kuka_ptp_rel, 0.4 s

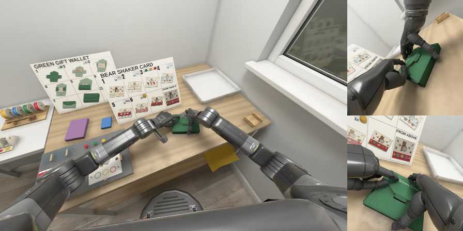R joints 28 33 -44 101 23 -63 55, 494 -138 819, 2 26 -97, 100 -7 0, 96, tips 15 -23 117, 21 118 116, 4 118 118, -12 117 116, -28 114 95. L joints 38 23 -65 89 26 -31 19, 496 -44 819, 26 -26 -93, -64 67 -37, 0, tips 33 -78 94, 29 -110 122, 5 -40 64, -10 -37 58, -22 -37 54. Torso joints 343. Base. Head -7 50. Camera 73 -10 1429, 62 -7 -78, -12 -99 0

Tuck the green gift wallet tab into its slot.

R: PTP_REL {A1 0.05, A2 0.07, A3 0.07, A4 0.23, A5 0.09, A6 -0.23, A7 0.01}
R: SET_thumb({thumb_x -0.1, thumb_y 3.6, thumb_z 1.4})
R: SET_index({index_x 0.0, index_y -0.4, index_z -0.3})
R: SET_middle({middle_x 0.0, middle_y -0.2, middle_z 0.4})
R: SET_ring({ring_x 0.1, ring_y -2.0, ring_z 0.6})
R: SET_little({little_x 0.0, little_y -0.2, little_z -1.2})
L: PTP_REL {A1 -0.41, A2 0.15, A3 0.17, A4 0.55, A5 -0.45, A6 -0.23, A7 0.20}
L: SET_index({index_x 0.6, index_y 1.0, index_z 0.1})
